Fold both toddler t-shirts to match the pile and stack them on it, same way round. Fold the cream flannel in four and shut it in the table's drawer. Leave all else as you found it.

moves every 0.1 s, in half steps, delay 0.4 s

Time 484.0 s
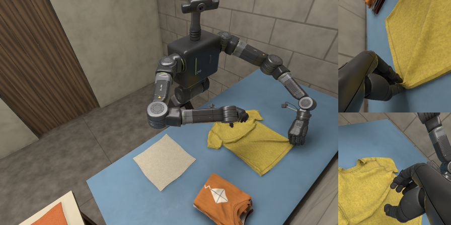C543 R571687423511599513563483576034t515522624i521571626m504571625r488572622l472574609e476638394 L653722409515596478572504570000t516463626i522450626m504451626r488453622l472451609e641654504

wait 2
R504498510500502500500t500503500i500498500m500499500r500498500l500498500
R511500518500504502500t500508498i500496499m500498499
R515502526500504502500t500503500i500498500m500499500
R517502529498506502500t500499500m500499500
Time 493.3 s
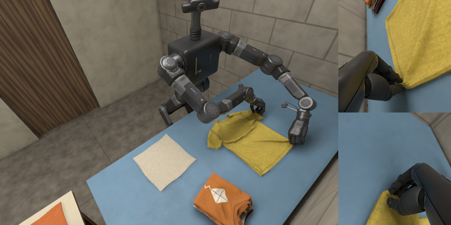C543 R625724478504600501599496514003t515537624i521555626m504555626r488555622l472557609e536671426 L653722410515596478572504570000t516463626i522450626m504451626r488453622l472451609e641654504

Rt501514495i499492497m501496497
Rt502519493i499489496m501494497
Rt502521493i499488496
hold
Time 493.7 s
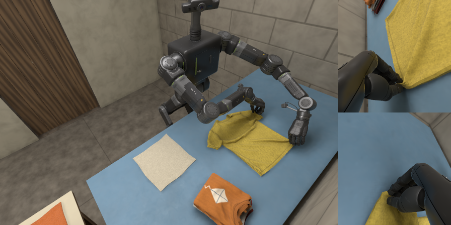C543 R625724478505600501599495514000t515538626i521553626m504552627r487549622l472551609e536671426 L653722410515596478572504570000t516463626i522450626m504451626r488453622l472451609e641654504

R496502500
hold
Ri498488495m500493496
hold
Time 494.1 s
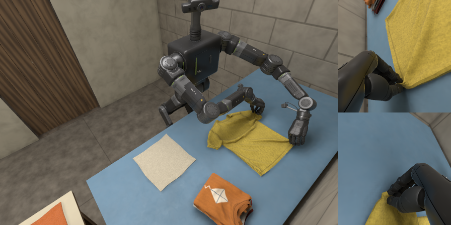C543 R625724478504600501599495514000t515539625i522552626m504552626r488547622l472549609e536671426 L653722410515596478572504570000t516463626i522450626m504451626r488453622l472451609e641654504

hold
Rm501493497
R498500498
R498494498 L498494500
R496490498 L498492500
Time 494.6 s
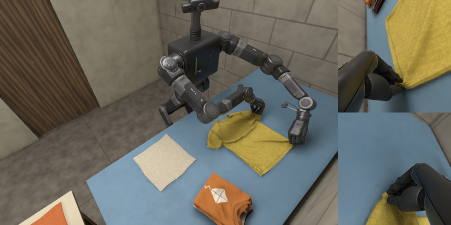C543 R624724479504600501599496514000t514540625i523552626m503552626r488547622l472549609e536671426 L653722410515596478572504570000t516463626i522450626m504451626r488453622l472451609e641654504

R496484498 L496490500
R496480498500500498500 L496488500
R494478498500498498500 L496488500
R492476498 L496488500502502498500
R492474496500498498500 L494488500
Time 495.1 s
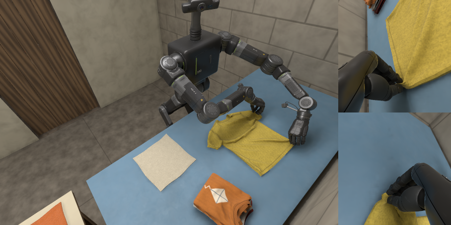C543 R624723478504600501599496514000t514540625i523552626m503551626r488547622l472549609e536670425 L653721409515596478572504570000t516463626i522450626m504451626r488453622l472451609e641653504

R492472494502496498500 L494486498502500498500
R488472492502496498500 L494486498502500498500
R486470490502494496500 L492484496502500496500
R484470491502494496500 L490484496504500496500
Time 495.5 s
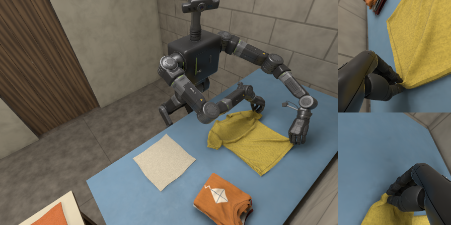C543 R624719478505600501599495515000t514540625i523552626m503551626r488547622l472549609e535669423 L653719409516596479572503569000t516463626i522450626m504451626r488453622l472451609e641652504

R482470487502492496500 L490484494504500494500
R480470487504492494500 L490484494504500494500
R477470483504490494500 L490484492504502494500
R473470483504488494500e469480467 L488484492504502494500
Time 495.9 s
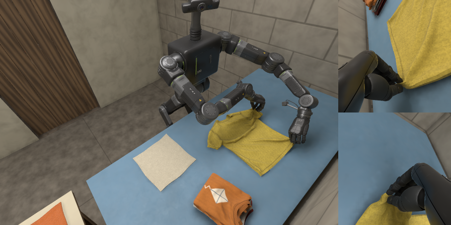C543 R621713476507600503598492519000t514540625i523552626m503551626r488547622l472549609e533667420 L652717409518596481572501569000t516463626i522450626m504451626r488453622l472451609e642650504

R471470479504488492500e465478465 L484486492506502492500
R467474477506488492500 L484486492506500490500
R465476475506486492500 L484486491506500490500
R465476473506484490500 L484488491508500490500
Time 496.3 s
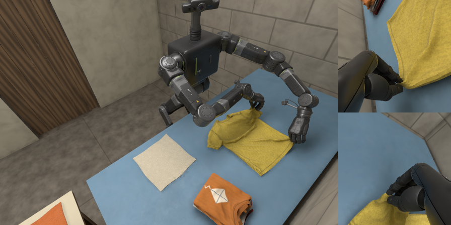C543 R618708473511599505596488525000t514540625i523552626m503551626r488547622l472549609e527664414 L651714407521596483573496569000t516463626i522450626m504451626r488453622l472451609e642647502

R463478473506484490500 L482488489508502490500
R461482471508482490500 L482488489508502490500
R461484471508482490500 L482490489508502490500
R459486469508482490500 L480492489508502490500
